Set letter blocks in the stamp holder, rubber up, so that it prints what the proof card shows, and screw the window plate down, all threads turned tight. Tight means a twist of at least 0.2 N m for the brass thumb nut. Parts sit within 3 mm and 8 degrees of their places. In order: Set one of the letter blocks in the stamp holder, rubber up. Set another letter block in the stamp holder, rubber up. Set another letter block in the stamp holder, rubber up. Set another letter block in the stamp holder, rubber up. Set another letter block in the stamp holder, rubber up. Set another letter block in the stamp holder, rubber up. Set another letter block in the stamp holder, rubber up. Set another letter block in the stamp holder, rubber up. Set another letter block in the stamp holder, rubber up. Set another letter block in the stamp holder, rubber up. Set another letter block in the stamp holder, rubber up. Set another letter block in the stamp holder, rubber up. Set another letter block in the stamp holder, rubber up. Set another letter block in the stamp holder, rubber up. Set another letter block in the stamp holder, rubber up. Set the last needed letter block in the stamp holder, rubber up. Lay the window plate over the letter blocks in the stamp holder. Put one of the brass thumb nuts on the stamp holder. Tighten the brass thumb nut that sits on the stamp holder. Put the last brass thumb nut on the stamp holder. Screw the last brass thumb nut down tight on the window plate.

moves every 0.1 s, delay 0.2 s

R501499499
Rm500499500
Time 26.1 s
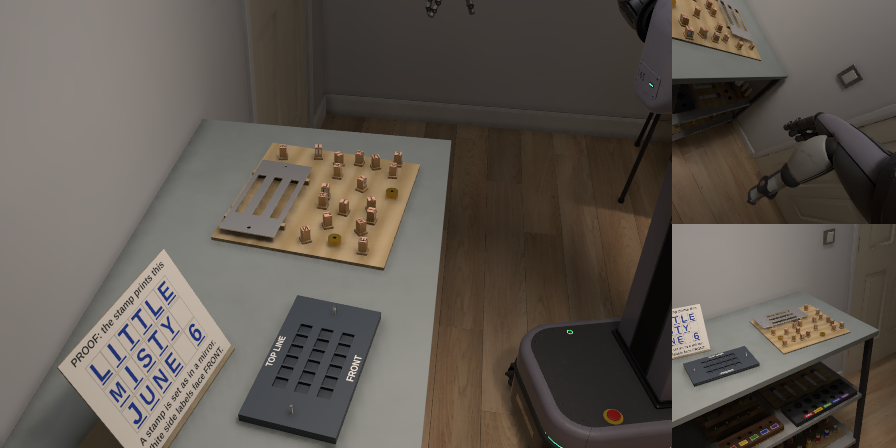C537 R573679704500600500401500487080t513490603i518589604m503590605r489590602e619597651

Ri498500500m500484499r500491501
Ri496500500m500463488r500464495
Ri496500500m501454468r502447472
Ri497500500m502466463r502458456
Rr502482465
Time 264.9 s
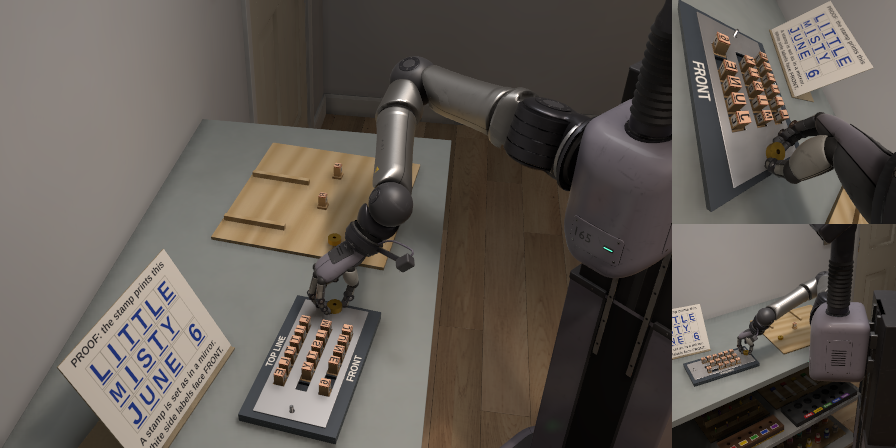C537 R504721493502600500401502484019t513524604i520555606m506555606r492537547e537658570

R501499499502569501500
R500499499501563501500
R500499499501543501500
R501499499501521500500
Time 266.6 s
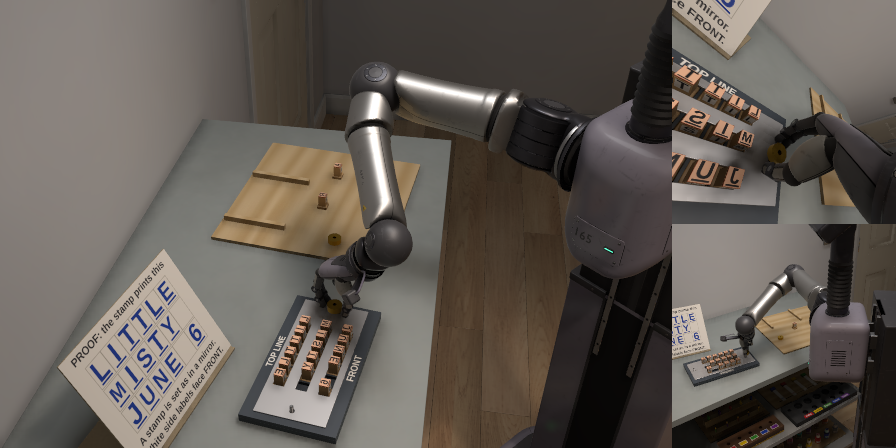C537 R503721493501600500414501550032t513517605i520562605m506562605r492536549e523650551

R503499501500435501500r500499504
R502499501499436501500r500499504e555531553
R502499501499437501500
R500500502500440501500
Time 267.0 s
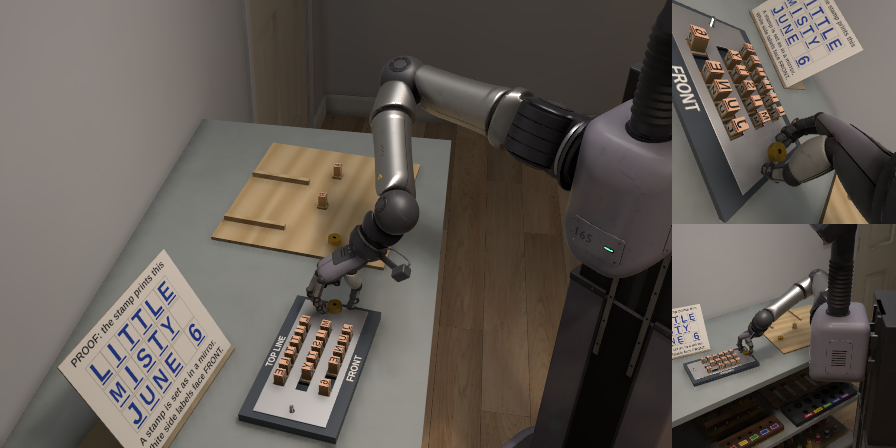C537 R504721493501600500402501482032t513517605i520562605m506562605r492534554e535657568

R499499501500444501500
R498499501499447501500m499499500
R498499500499449500500
R498499500499449501500m500499500
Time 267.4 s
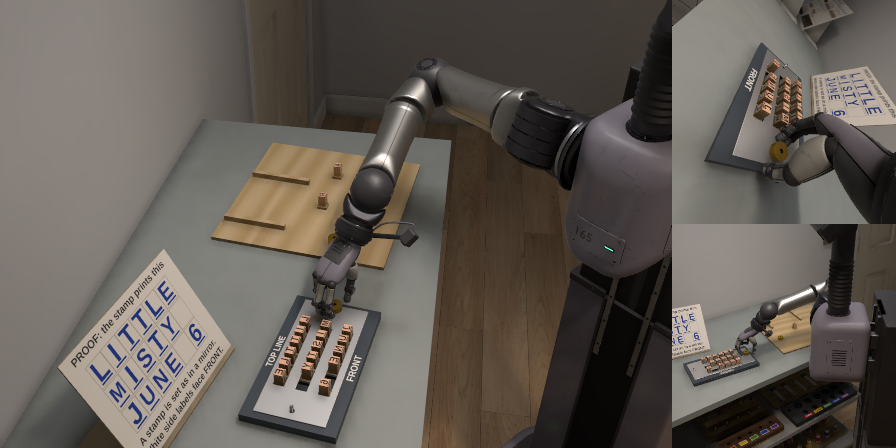C537 R505721494501600501439501421033t513517605i520562605m506562605r492534556e548663578

R499499499499445500500
R499498499499441500500
R500498498499437500500
R500498498499435500500
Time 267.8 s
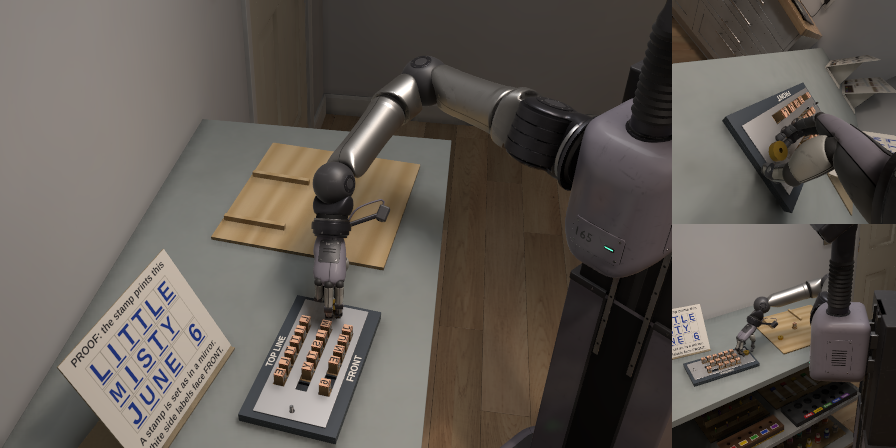C537 R504722494500600501499501400032t513517605i520562605m505562605r492534556e545661576

R500498498499434500500
R499498498499434500500e463486453
R499499498499435500500
R500500498500435500500
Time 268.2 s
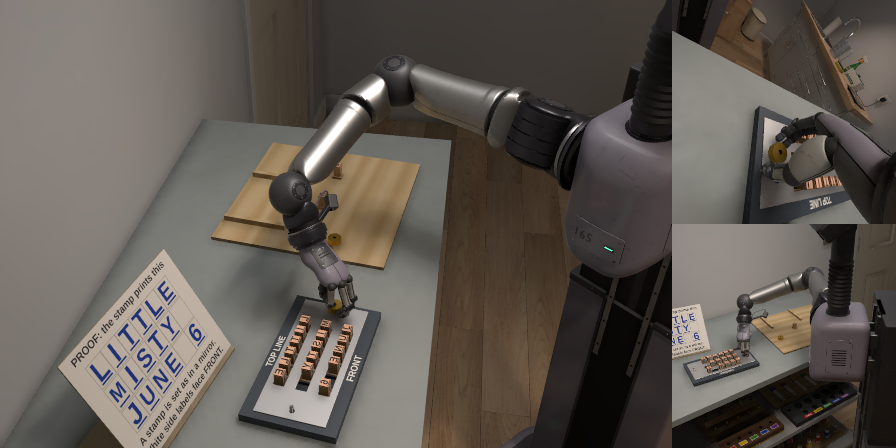C537 R503721494500600501571500429032t513517605i520562605m505561605r492534556e531654564

R500499498500435500500
R500499498501434500500
R501499498500435500500
R501499498500435500500
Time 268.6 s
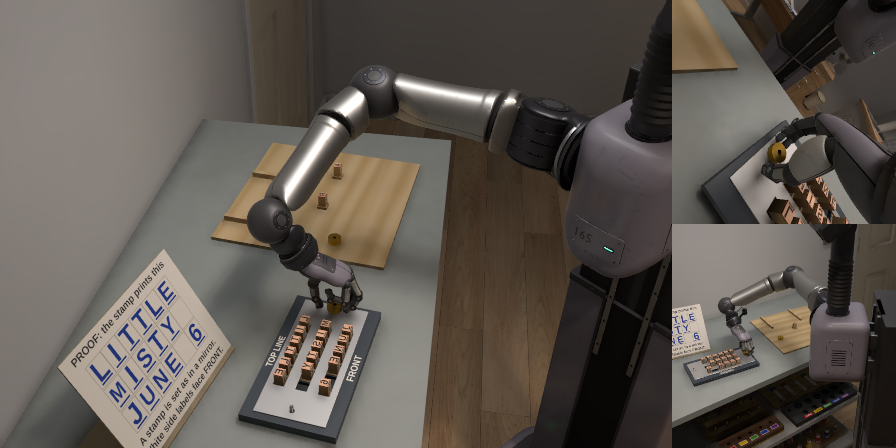C537 R503721494500600500600500503032t513517605i520562605m505561605r492534556e521651547

R502499499500435500500e495495479
R503499500501436500500
R503499500500453500500
R502499500500475500500
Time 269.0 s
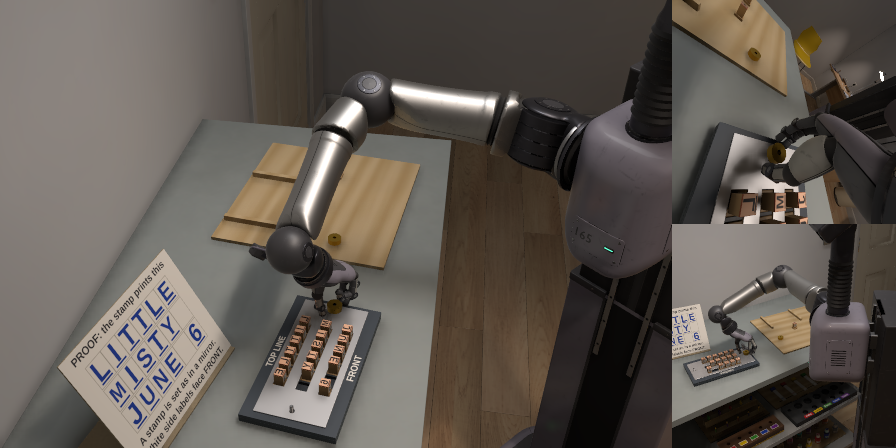C537 R503721493500600500566500575032t513517605i520562605m505561605r492534556e517648535

hold
hold
hold
R502499499500501500500t500503500i500499500m500497500
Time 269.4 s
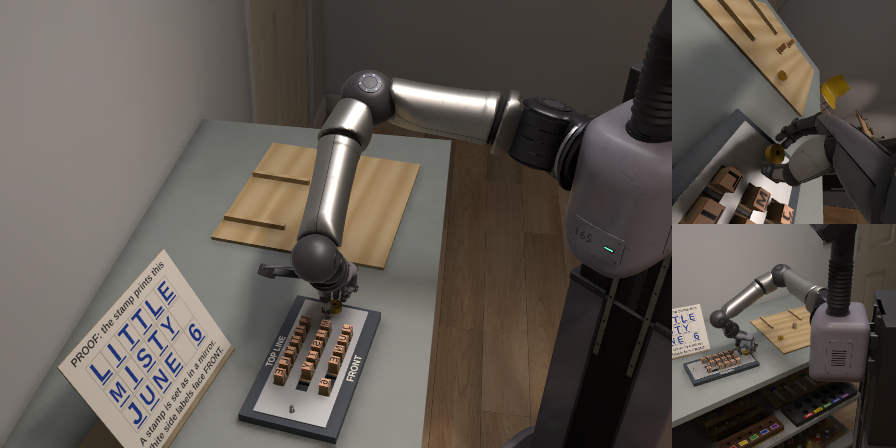C537 R503721493500600500539500592032t513517605i520562605m505561605r492534556e517647533

R502499500500503500500t500506500i500491500m500495500
R501500500500505500500m500495500
R501500499500508500500t500505500i500496500m500495500
R501500499500515500500t500503499m500499500
R501499498500524500500t501508498i500498499m500498499r500500499
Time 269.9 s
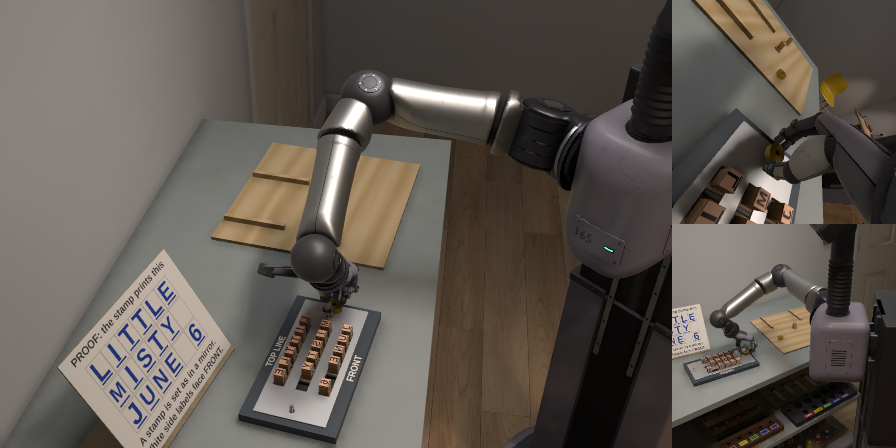C537 R503721493500600500542500591023t513521605i520556605m505557605r492534556e517647533

R499499498500540500500t501512496i499494498m500495497r500500497
R499499499500555500500t502513496i499493498m500494497e502508513
R499499499500564500500t502512497i499492498m499493498r500500498
R499499500500568500500r500500498
